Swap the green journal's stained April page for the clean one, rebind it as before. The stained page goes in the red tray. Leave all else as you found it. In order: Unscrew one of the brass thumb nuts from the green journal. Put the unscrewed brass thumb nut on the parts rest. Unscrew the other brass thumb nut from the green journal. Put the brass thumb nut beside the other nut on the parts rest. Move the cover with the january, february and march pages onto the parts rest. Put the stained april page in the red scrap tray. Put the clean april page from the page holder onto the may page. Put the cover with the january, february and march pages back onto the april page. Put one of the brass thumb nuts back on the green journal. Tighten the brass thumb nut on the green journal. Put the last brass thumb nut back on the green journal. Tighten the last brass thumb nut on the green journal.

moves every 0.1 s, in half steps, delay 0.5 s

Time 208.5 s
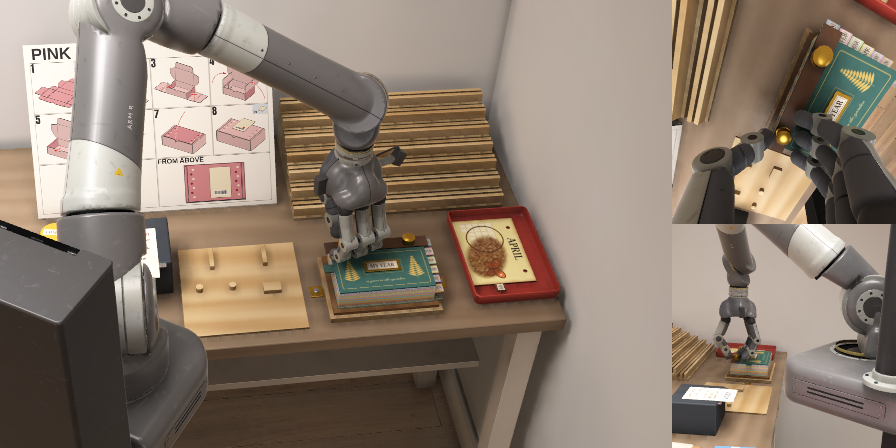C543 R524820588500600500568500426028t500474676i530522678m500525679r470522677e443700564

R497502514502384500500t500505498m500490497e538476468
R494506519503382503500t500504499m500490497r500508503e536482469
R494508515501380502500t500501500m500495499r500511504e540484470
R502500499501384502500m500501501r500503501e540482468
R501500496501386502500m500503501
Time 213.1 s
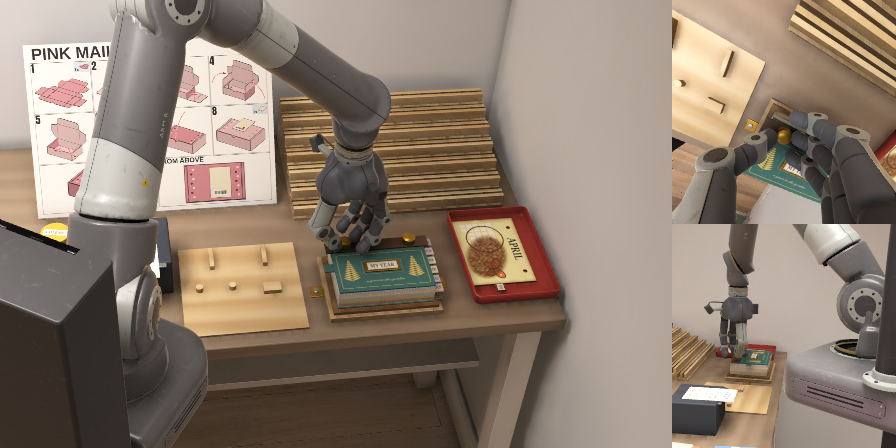C543 R524820588500600500593500537017t500479675i530515677m500520678r470513677e455689553

R500500500498616500500
R502500500498616500500
R502500499500616500500
R500500498500616498500t500506499
R500500498500616500500
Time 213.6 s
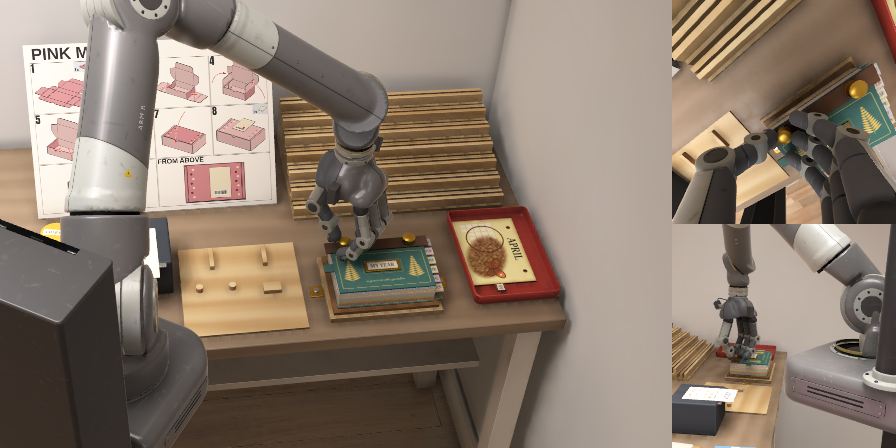C543 R524820588499600500574501432017t500479675i530515677m500520678r470513677e444699564

R500500500500580500500r500499500
R500502500500532500500t500506498i500499500m500492498
Rm500491497
hold
Rt500505499m500492498
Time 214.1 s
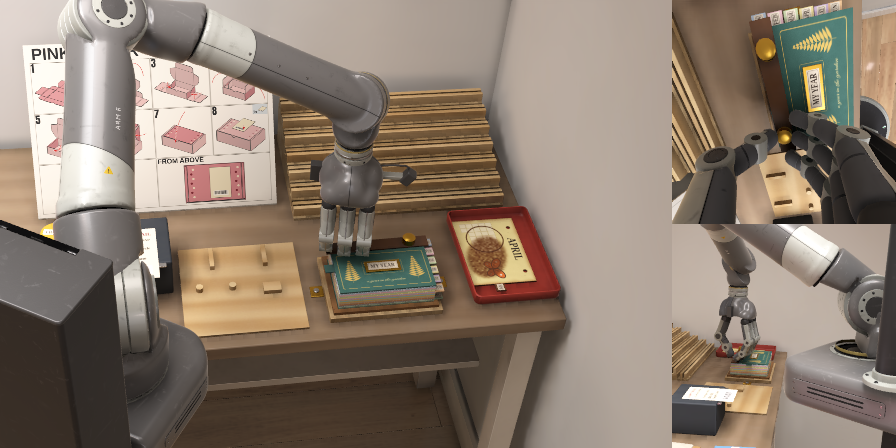C543 R524820588500600500471500404017t500480675i530515677m500520678r470513677e433715574

R500500498500494500500t500502499m500496499
R500500498500490500500t500499500i500501500m500501500
R500502500498484500500t500498500i500502500m500502500r500502500
R500500500498476500500t500497500i500504500m500503500r500504500
R500500500500446500500t500496500i500505500m500504500r500505500
R500500498500410500500t500495500i500507501m500504500r500509501
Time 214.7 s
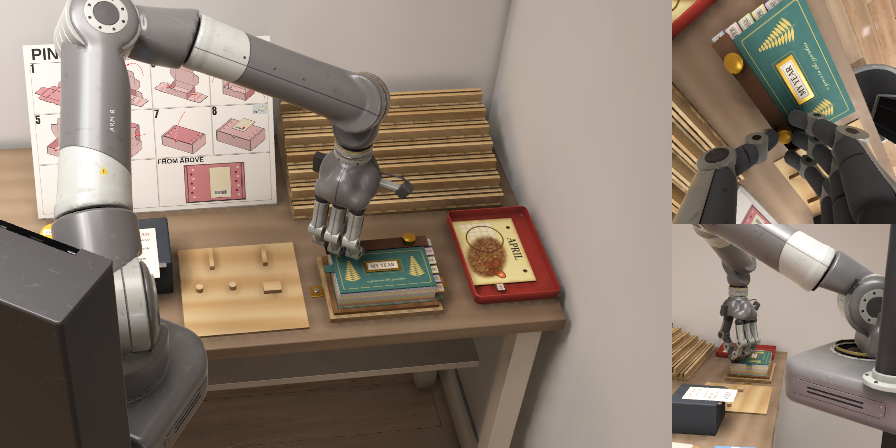C543 R524820588500600500458500409017t500480675i530514677m500520679r470512677e432717575

R500500500500392500500t500497500i500506501m500502500r500508501e532446468
R500498500500388500500
R500498500500386500500m500499499r500503500
R500498500500388500500i500502500r500502500
R500500500500388500500
